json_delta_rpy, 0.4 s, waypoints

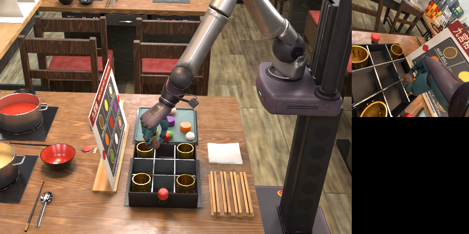R 526 289 130, 0 -1 -100, 79 61 -1, 17, tips 15 25 124, 15 70 126, 7 44 69, -10 40 62, -21 40 56. Base. Camera 473 1589 1060, -1 -84 -54, -100 -1 3

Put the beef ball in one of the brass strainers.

{"arm": {"position": {"x": 32.0, "y": 109.2, "z": -5.9}, "rotation": {"roll": 0.2, "pitch": -0.2, "yaw": -2.3}, "grip": 0.02, "thumb": {"thumb_x": 0.2, "thumb_y": 4.2, "thumb_z": -0.7}, "index": {"index_x": 0.8, "index_y": -4.2, "index_z": -1.2}, "middle": {"middle_x": -0.1, "middle_y": 0.0, "middle_z": -0.1}, "ring": {"ring_x": -0.1, "ring_y": -0.3, "ring_z": 0.2}, "little": {"little_x": 0.3, "little_y": 0.0, "little_z": -0.1}}}
